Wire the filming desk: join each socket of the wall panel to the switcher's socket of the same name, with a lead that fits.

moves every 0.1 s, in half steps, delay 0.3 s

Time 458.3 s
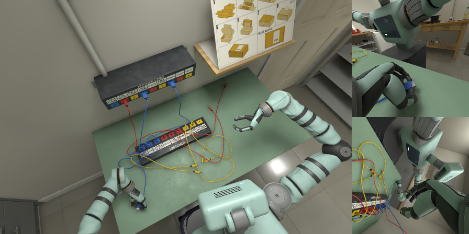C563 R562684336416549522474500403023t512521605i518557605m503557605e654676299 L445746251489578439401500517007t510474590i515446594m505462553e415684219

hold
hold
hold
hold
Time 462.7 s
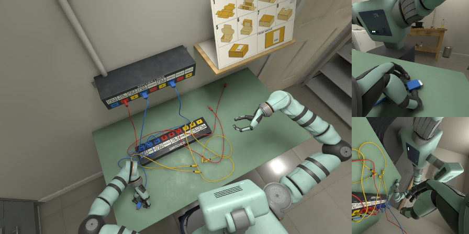C563 R563684336416549522474500403023t512521605i518557605m503557605e654676299 L446750254473571435408500539018t515482591i514439591m505463562e417687233

Li500504501
Li500505501
Li501505500
Li501505500
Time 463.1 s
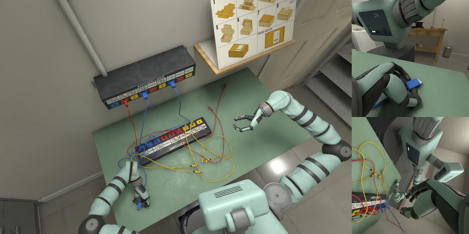C563 R563684336416549522474500403023t512521605i518557605m503557605e654676299 L446750254473571435408500539013t515480591i515445591m505463562e417687233

Li500505500
Lt499500500i500501500
Lt500490497i502508495m500500499
Lt502479492i504516488m500500497
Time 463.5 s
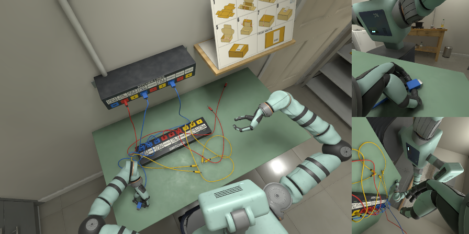C563 R563684336416549522474500403023t512521605i518557605m503557605e654676299 L446750254473571435408500539012t515481590i515450592m505463562e417687233

Lt502473487i505521482
Lt502475487
Lt502474485i506524481m500500497
Lt502474484i506525480
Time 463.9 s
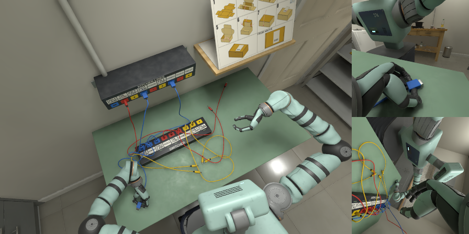C563 R562684336416550522474500403023t512521605i518557605m503557605e654676299 L446750254473571435408500539009t515479591i516451592m505463561e417687233

Lm500500497
hold
Li506525479m500500498
hold
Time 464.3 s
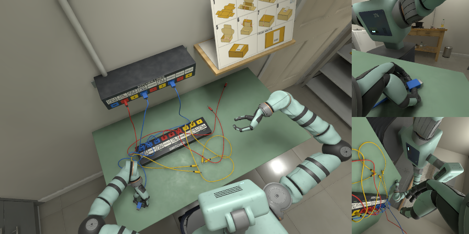C563 R563684336416549522474500403023t512521605i518557605m503557605e654676299 L446750254473571435408500539008t515477592i515450592m505463558e417687233

Lm500500498
hold
Lm500500498
hold
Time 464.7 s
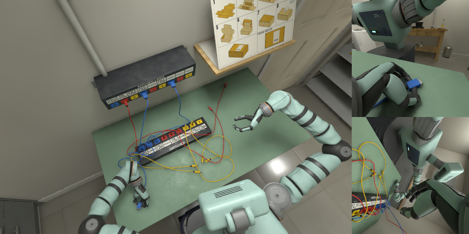C563 R563684336416549522474500403023t512521605i518557605m503557605e654676299 L446750254473570435408500539008t515477592i515450593m505463555e417687233

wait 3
L500494497
L500484497
L501462496501502498500t501477484i506525479m500499499
L502442494504504498500t501481487i505522483
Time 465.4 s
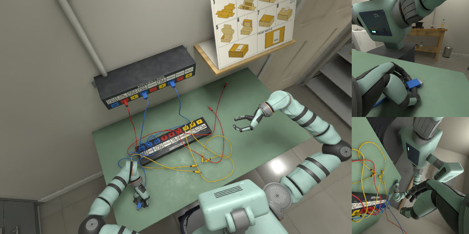C563 R563684336416549522474500403023t512521605i518557605m503557605e654676299 L446750254473570435408500539008t515477592i515449593m505463554e417687233

L508428491515514497500t500485490i504519487m500499498
L513420487525524495500t500487491i504518488
L518416484533536491500t500484490i504520486
R497498497 L522418487539548491500t500481488i505522484
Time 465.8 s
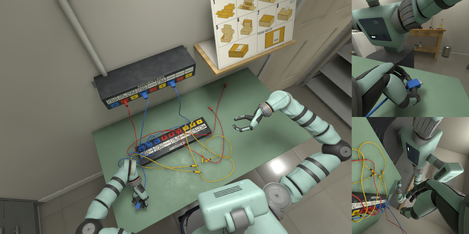C563 R562684336416549522474500403023t512521605i518557605m503557605e654676299 L446739254470575441410499544008t515476592i515449593m505462552e417681228

R485498496 L521420494540556492500t501479486i506524481m500500501
R470500493 L517420504539558494500t502477484i506525479
R444500489 L514422517534560497500t502476483i507526477e519452487
R418502486 L512424526530564502500
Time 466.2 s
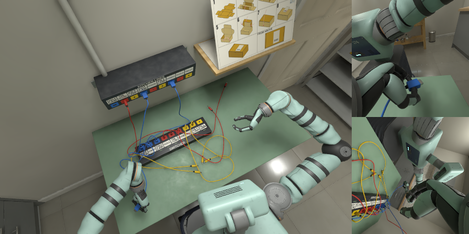C563 R561684335416549522474500403023t512521605i518557605m503557605e653676300 L450721253460589478430487571008t515476592i515449593m505462552e419671218

R399504483e448500558 L506426536527564505500i507526477
R389504480 L503428547524564509500
R385502479 L498430556520566514500
R385502479 L496432564517568517500
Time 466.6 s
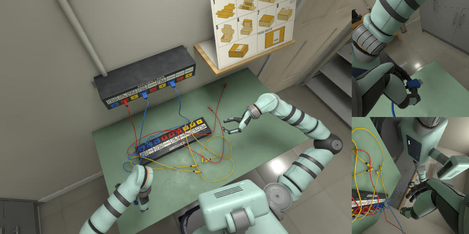C563 R544685333416550522475500403023t512521605i518557605m503557605e645677310 L453704260460589521470466589008t515476592i515449593m505462552e423660216

R385504479 L491434576513566522500
R385504479 L488436586508566528500
R385504482 L483440595504564532500
R386504480 L478442601502562535500
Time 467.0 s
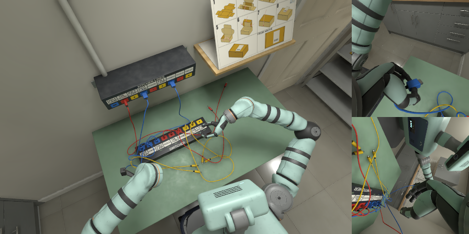C563 R518687329416550522475500403023t512521605i518557605m503557605e628677323 L452689276468580550522455586008t515476592i515449593m505462552e430650218

R385504479 L472448607500556537500
R385504479500500500500 L470452608496552539500
R385504479 L467458611494548542500
R386504480 L464464611493540539500
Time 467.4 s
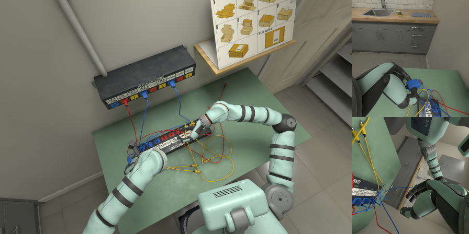C563 R493689325416550522475500403023t512521605i518557605m503557605e605676330 L447677299475573564568466565008t515476592i515449593m505462552e438643225

R398504482502502501500 L462474607493532533500
R411502485 L462482601495524527500
R435500487 L465490588499514517500
R461498491 L469496571502506507500
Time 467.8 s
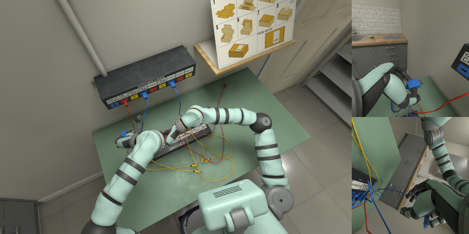C563 R468690321416551521475500403023t512521605i518557605m503557605e580675330 L439669324475571566591493541008t515476592i515449593m505462552e444642237

R485498496 L480498549
L490500528
R503496497 L497502510502500501500
Lt500478484i506525479
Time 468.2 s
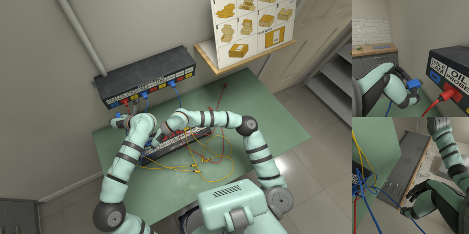C563 R457691319416550522475500403023t512521605i518557605m503557605e570675327 L432667340474570567593500536008t515476592i515449593m505462552e448646247

Lt499481487i505522483m500500499
Lt499486490i504519487
Lt498490493i503516490
hold
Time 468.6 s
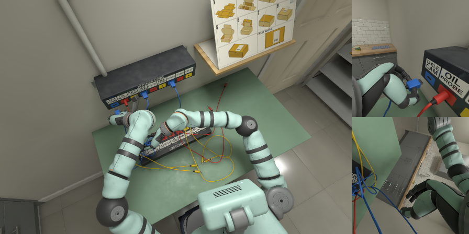C563 R457691319416550522475500403023t512521605i518557605m503557605e570675327 L431667342474569567593501536008t515476592i515449593m505462552e448647249

R504496498
hold
hold
R504498498
